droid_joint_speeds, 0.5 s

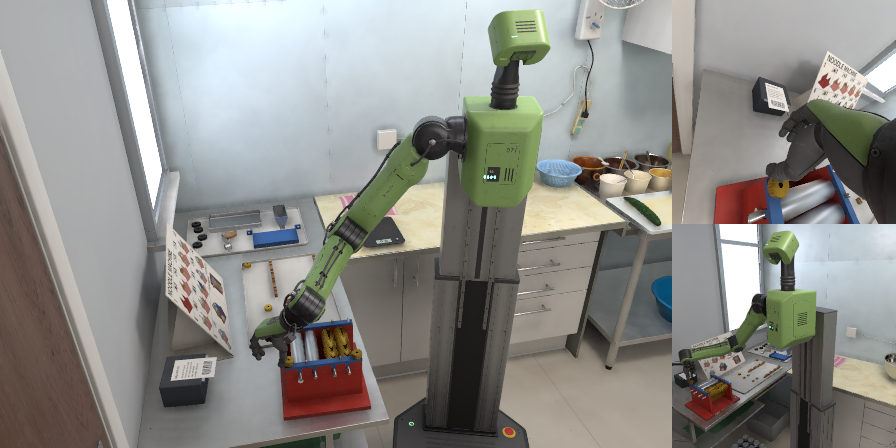R joints 10 39 76 -95 98, 402 -554 1001, -1 -3 -100, -31 -95 3, 48, tips 20 16 125, 24 79 126, 6 79 125, -10 40 66. Torso joints 934. Base. Camera 1412 -213 1973, -86 -14 -49, -14 99 -3

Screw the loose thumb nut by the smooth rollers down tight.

[-0.09, -0.03, 0.17, -0.10, 0.07, 0.52, -0.007, -0.007, -0.001, 0.000, 0.000, 0.000, 0.000, 0.000, 0.000, 0.000, 0.000, 0.000, 0.000, 0.000, 0.000, -0.002]
